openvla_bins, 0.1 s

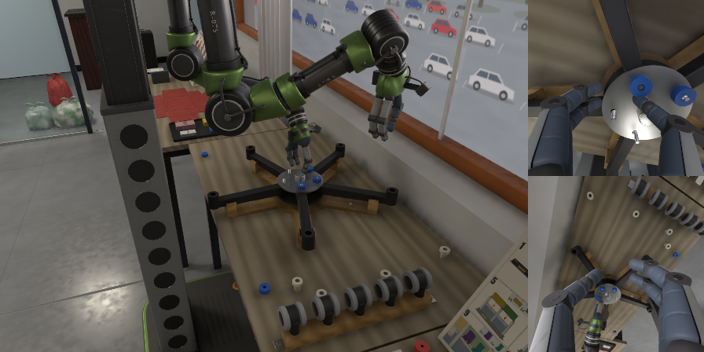R 288 -110 927, 2 86 50, -66 40 -64, 37, tips 0 -27 145, 12 27 147, -12 26 147. L 120 -38 1335, 2 86 51, 46 45 -77, 42, tips 0 32 146, 12 -27 146, -12 -27 146. Base. Camera 740, -3 -86 -50

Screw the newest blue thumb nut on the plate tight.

128 128 128 128 128 128 74 128 128 128 128 128 128 128 128 128 134 125 133 128 128 128 71 128 128 128 128 128 128 128 128 128 128 128 128
